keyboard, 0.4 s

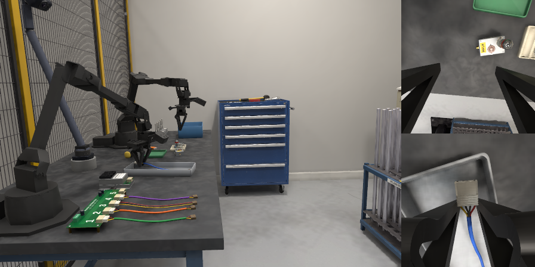R -250 310 1147, -7 100 5, 36 -2 93, 19. L -97 196 1344, -6 100 -2, -2 2 100, 66. Camera 1161, -1 17 99, 100 4 0

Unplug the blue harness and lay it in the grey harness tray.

R> f3 z15
